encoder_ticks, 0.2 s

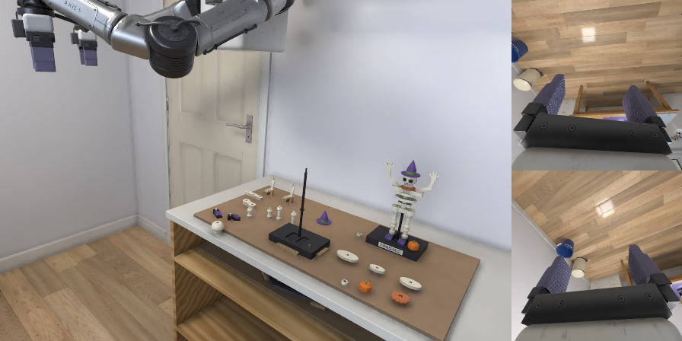R joints 61 60 -63 118 79 -98 53, 448 -304 1320, 0 0 -100, 0 100 0, 94. L joints 60 17 -44 80 52 -115 42, 606 138 1324, 0 0 -100, 0 100 0, 94. Torso joints 763. Base. Camera 646 1088 1366, -53 -79 -32, -84 55 5
2747,2734,1335,3390,2943,932,2656,94,2727,2241,1544,2961,2634,736,2529,94,763,0,0,2048

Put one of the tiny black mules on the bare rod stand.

2747,2734,1335,3390,2944,931,2656,94,2726,2241,1545,2963,2634,737,2530,94,763,-4,14,1996
